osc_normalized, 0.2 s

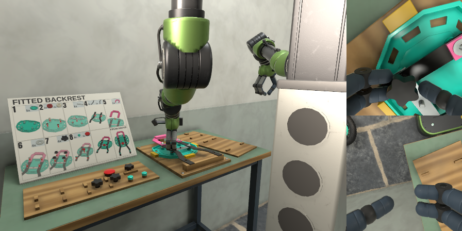R 307 -426 251, 0 0 -100, 15 99 0, 23, tips 0 -20 129, 12 20 131, -12 20 131. L 439 9 42, -1 1 -100, 77 -64 -1, 29, tips 0 25 129, 12 -22 130, -12 -22 131. Base. Camera -286 511 355, 80 -56 -19, -57 -82 0

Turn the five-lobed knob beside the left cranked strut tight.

[0.000, 0.000, 0.000, 0.000, 0.000, 0.000, 0.63, 0.000, 0.000, 0.000, 0.000, 0.000, 0.000, 0.000, 0.000, 0.000, -0.004, 0.000, 0.000, -0.010, 0.003, 0.002, 0.71, 0.000, -0.046, -0.025, 0.000, 0.041, -0.012, 0.000, 0.037, -0.022, 0.000, 0.000, 0.000]
